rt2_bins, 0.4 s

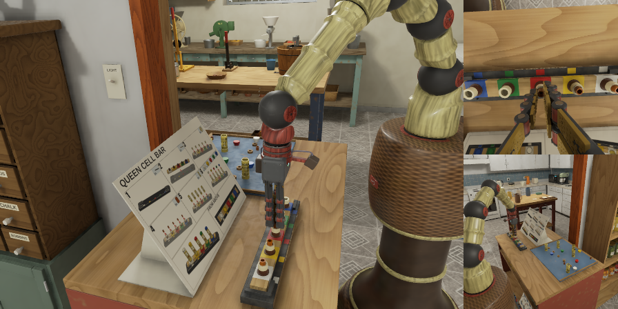R 622 374 88, 0 0 -100, 36 93 0, 10. Base. Camera 750 1093 595, -3 -91 -42, -100 5 -4

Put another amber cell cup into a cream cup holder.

0 128 128 125 128 128 128 217 128 128 128
